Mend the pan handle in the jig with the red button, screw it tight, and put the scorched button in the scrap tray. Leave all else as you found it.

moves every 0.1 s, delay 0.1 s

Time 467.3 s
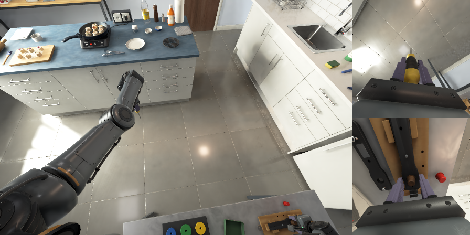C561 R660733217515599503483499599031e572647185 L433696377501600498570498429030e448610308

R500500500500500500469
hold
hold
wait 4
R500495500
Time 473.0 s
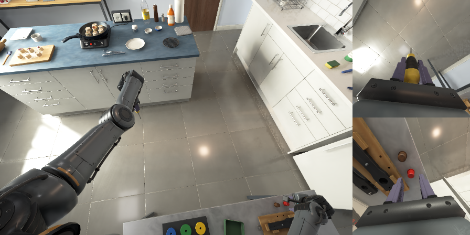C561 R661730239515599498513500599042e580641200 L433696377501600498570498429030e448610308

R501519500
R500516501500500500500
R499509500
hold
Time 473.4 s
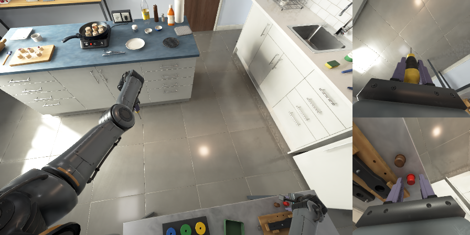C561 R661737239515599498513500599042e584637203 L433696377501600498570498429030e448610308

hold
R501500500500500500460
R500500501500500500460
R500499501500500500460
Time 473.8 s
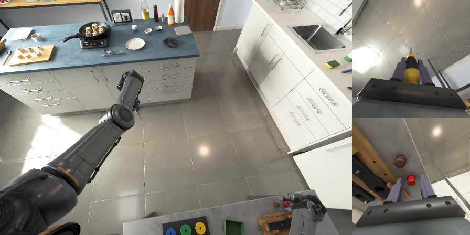C561 R661737239515599498513500599042e585637203 L433696377501600498570498429030e448610308

R500500500
hold
R500500500500500500469
hold
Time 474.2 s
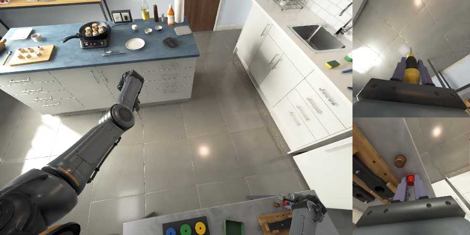C561 R661737239515599498513500599019e585637203 L433696377501600498570498429030e448610308

hold
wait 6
R501491500
R501482499
R500473495500498500500
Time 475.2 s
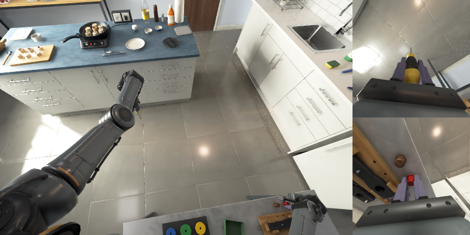C561 R661734239515599498513500599019e582639201 L433696377501600498570498429030e448610308

R499468490500496500500
R498477475500490500500
R497491461500485500500
R496501455500483500500
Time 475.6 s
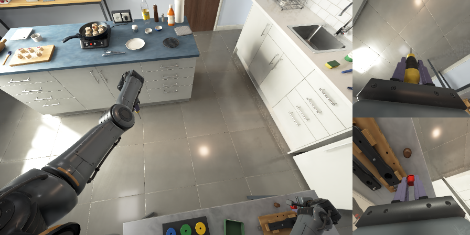C561 R661723229515599501499500600019e573646190 L433696377501600498570498429030e448610308

R498504459500484500500
R499511475499490500500
R500516491
R500512499500499500500
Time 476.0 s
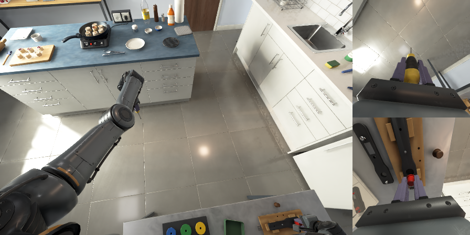C561 R660728217515599502484500599019e571648184 L433696377501600498570498429030e448610308

hold
hold
hold
hold
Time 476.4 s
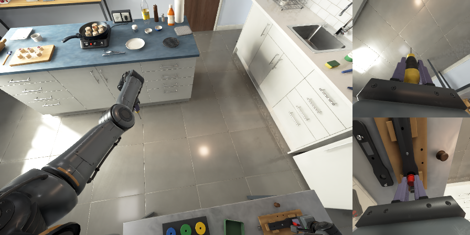C561 R660729217515599503483500599019e571648184 L433696377501600498570498429030e448610308

R500501501
R500503501
R500504500
R500505500
R500505500
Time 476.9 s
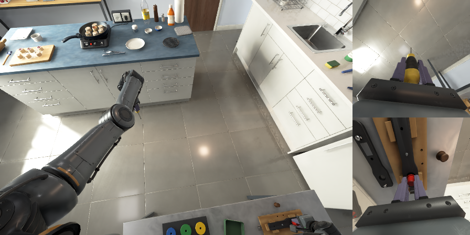C561 R660731217515599503483500599019e571648185 L433696377501600498570498429030e448610308

R500505501
R500505500
R500504500
R500503500500500500517
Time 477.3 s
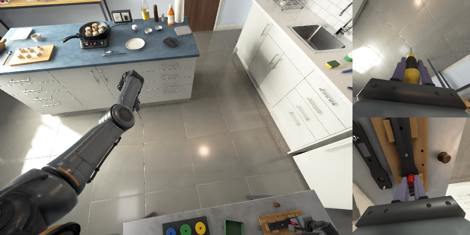C561 R660733217515599502483500599019e572647185 L433696377501600498570498429030e448610308

hold
hold
hold
hold
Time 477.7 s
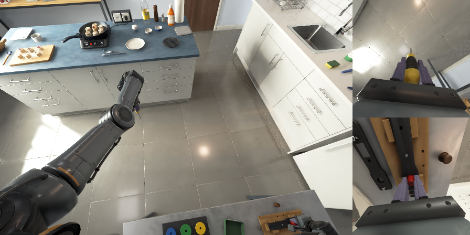C561 R660733217515599502483500599028e572647185 L433696377501600498570498429030e448610308

hold
hold
hold
R500490500
R498481498500500501536
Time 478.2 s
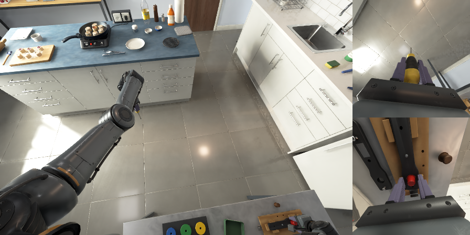C561 R660730217515599503483500599036e572648185 L433696377501600498570498429030e448610308

R488483486499501505500
R478490474498501510500
R478496474499501510500
R484499482499501508500
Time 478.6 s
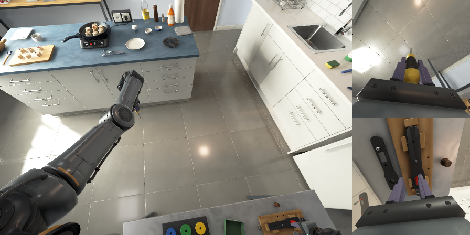C561 R653726209504600501484500599044e566650182 L433696377501600498570498429030e448610308

R492500491
R498500497
hold
hold
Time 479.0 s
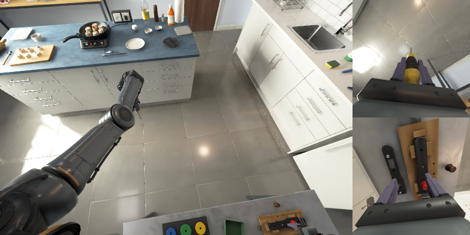C561 R651726206500600500485500599072e566650182 L433696377501600498570498429030e448610308

hold
R499503494500501501476
R498507486
R497512477
R497515473
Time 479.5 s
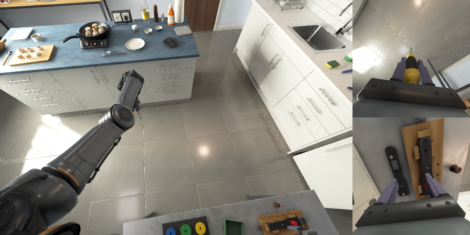C561 R650729201499600500486500599058e565650180 L433696377501600498570498429030e448610308

R497515476
R498514483
R499515490
R499515495
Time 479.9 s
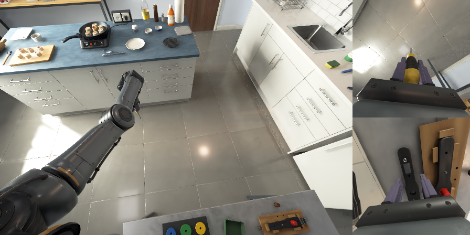C561 R649737192499600500486500599048e565650178 L433696377501600498570498429030e448610308

R500513499
R500511500
R500506500
R500502500500501500500
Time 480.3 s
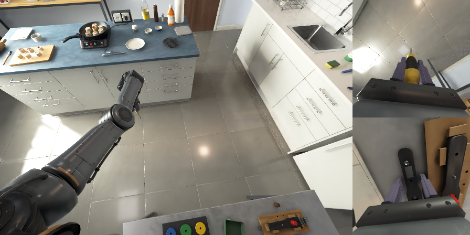C561 R649740192499600500486500599048e567650178 L433696377501600498570498429030e448610308

hold
R500500501500500500460
R500500500500500500460
R500500500500500500460
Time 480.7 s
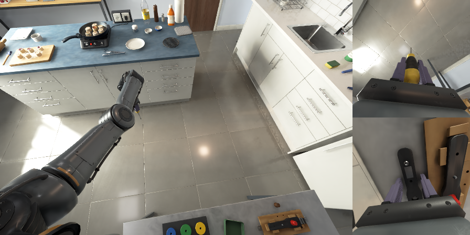C561 R649741192499600500487500599046e567650178 L433696377501600498570498429030e448610308

R500500500500500500460
R500500500500500500469
hold
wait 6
R500493501
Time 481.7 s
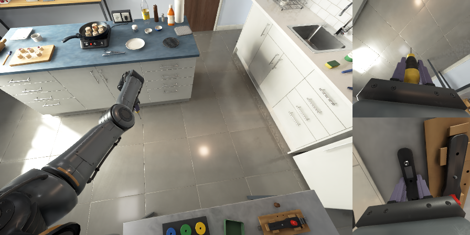C561 R649741192499600500487500599031e567650178 L433696377501600498570498429030e448610308

R500484501
R500474500
R500467501
R499468511
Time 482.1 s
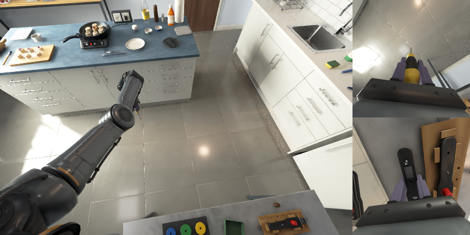C561 R649728193500600500487500599031e563651178 L433696377501600498570498429030e448610308

R497474523
R495485535500499500500
R494496541
R494503539
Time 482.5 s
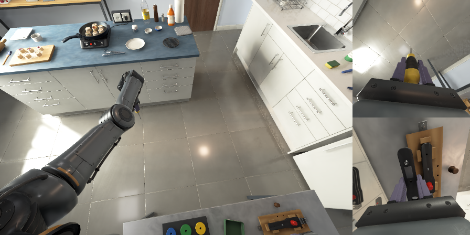C561 R647723206499600500486500599031e562651181 L433696377501600498570498429030e448610308

R495506533
R497511520
R499515507
R500510500
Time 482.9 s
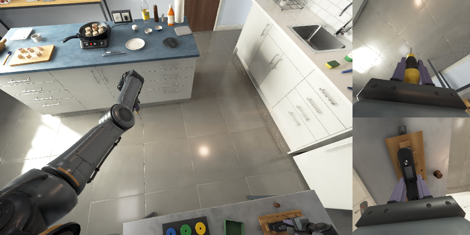C561 R645728215499600500486500599031e564651184 L433696377501600498570498429030e448610308

hold
hold
R500500500
hold
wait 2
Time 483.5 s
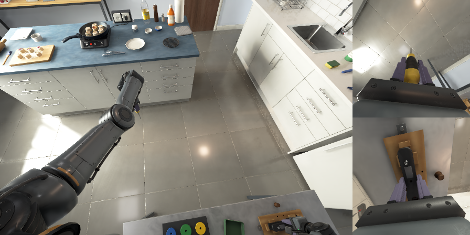C561 R645728215499600500486500599031e564650184 L433696377501600498570498429030e448610308

R500501500
R500503500500501500500
R501504501
R501504501
R500504500
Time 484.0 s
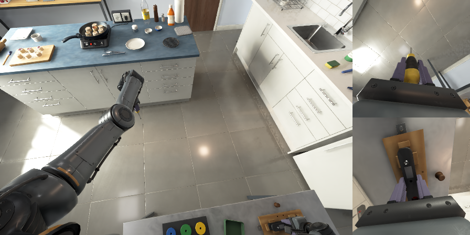C561 R646730215499600500487500599031e564650185 L433696377501600498570498429030e448610308

R500505500
R500505500
R500504500
R500504500
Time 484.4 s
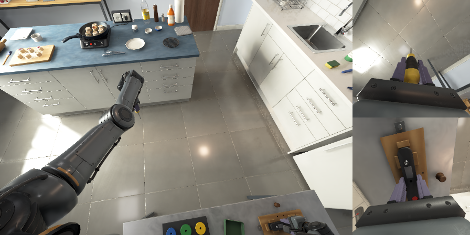C561 R645732215499600500487500599031e565650185 L433696377501600498570498429030e448610308

R500505500
R501504500
R500504500
R500503500500500500515
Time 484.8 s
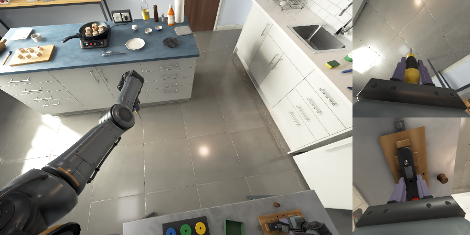C561 R645734215499600500487500599031e566650185 L433696377501600498570498429030e448610308

hold
hold
hold
hold
